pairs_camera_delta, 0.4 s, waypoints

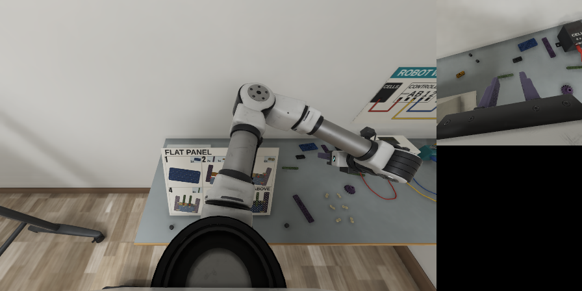R 417 38 585, 0 -4 100, 100 2 0, 42. Base. Camera 685, 0 -65 -76

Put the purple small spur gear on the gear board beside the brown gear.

position x=+124 y=+78 z=+42 rotation rx=-0.2 ry=-0.5 rz=-1.0 | base forward=+0 left=+0 turn_left=+0.0
